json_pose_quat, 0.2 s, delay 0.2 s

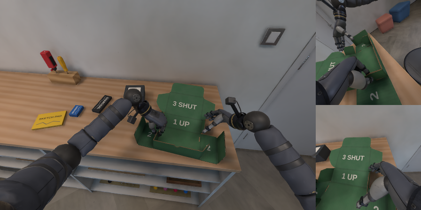R 576 -132 92, -3 65 -76, 96 -18 -20, 96, tips 15 -12 123, 21 106 124, 4 106 126, -13 107 121, -28 104 102. L 505 84 44, -10 -1 -99, -5 100 0, 0, tips 16 -40 124, 17 -51 125, 7 -45 63, -10 -43 56, -22 -42 51. Base. Camera 130 15 621, 70 13 -71, 18 -98 0
{"right": {"position": [0.576, -0.132, 0.092], "rotation": [0.286, -0.743, -0.572, -0.200], "gripper": 0.096, "thumb": [0.015, -0.012, 0.123], "index": [0.021, 0.106, 0.124], "middle": [0.004, 0.106, 0.126], "ring": [-0.013, 0.107, 0.121], "little": [-0.028, 0.104, 0.102]}, "left": {"position": [0.505, 0.084, 0.044], "rotation": [0.051, 0.026, -0.998, 0.003], "gripper": 0.000, "thumb": [0.016, -0.040, 0.124], "index": [0.017, -0.051, 0.125], "middle": [0.007, -0.045, 0.063], "ring": [-0.010, -0.043, 0.056], "little": [-0.022, -0.042, 0.051]}, "base": [0.000, 0.000, 0.000]}

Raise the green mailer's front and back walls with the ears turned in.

{"right": {"position": [0.577, -0.131, 0.079], "little": [-0.028, 0.104, 0.103]}, "left": {"position": [0.503, 0.086, 0.037], "rotation": [0.051, 0.027, -0.998, 0.001], "thumb": [0.025, -0.072, 0.107], "index": [0.023, -0.023, 0.109], "ring": [-0.011, -0.043, 0.055]}}
